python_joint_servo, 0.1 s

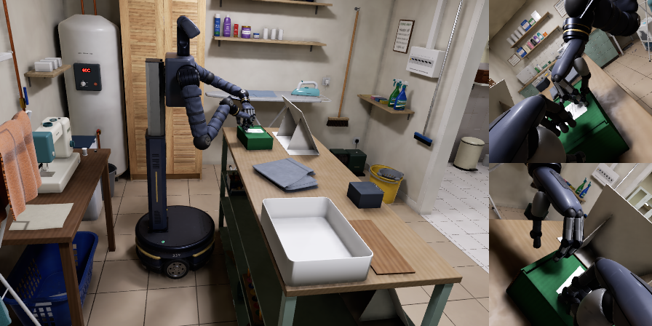R joints 10 12 -45 126 -5 -80 26, 426 7 88, 19 8 -98, 90 38 21, 0, tips 14 49 116, 25 49 125, 4 47 123, -12 51 122, -28 89 109. L joints 55 54 -77 101 124 -42 -72, 458 103 98, 1 -38 -92, -5 92 -38, 36, tips 15 -21 125, 21 -73 126, 4 -72 125, -12 -73 122, -28 -75 109. Torso joints 782. Base. Camera -23 -2086 769, 20 90 -40, 98 -19 7
right.servo_j([0.173, 0.211, -0.786, 2.197, -0.084, -1.388, 0.462])
right.gripper.move(0.000)
right.move_thumb(0.014, 0.049, 0.116)
right.move_index(0.025, 0.049, 0.125)
right.move_middle(0.004, 0.047, 0.123)
right.move_ring(-0.012, 0.051, 0.122)
right.move_little(-0.028, 0.089, 0.109)
left.servo_j([0.959, 0.944, -1.337, 1.758, 2.160, -0.740, -1.249])
left.gripper.move(0.036)
left.move_thumb(0.015, -0.021, 0.125)
left.move_index(0.021, -0.073, 0.126)
left.move_middle(0.004, -0.072, 0.125)
left.move_ring(-0.012, -0.073, 0.122)
left.move_little(-0.028, -0.075, 0.109)
torso.move(0.782)
base.move(0.000, 0.000, 0.000)

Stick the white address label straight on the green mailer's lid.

right.servo_j([0.187, 0.204, -0.776, 2.214, -0.068, -1.420, 0.455])
right.move_thumb(0.010, 0.041, 0.118)
right.move_index(0.026, 0.051, 0.126)
right.move_middle(0.004, 0.049, 0.124)
right.move_ring(-0.012, 0.052, 0.122)
right.move_little(-0.028, 0.090, 0.108)
left.servo_j([0.950, 0.917, -1.355, 1.708, 2.174, -0.714, -1.281])
left.move_thumb(0.015, -0.021, 0.124)
torso.move(0.783)
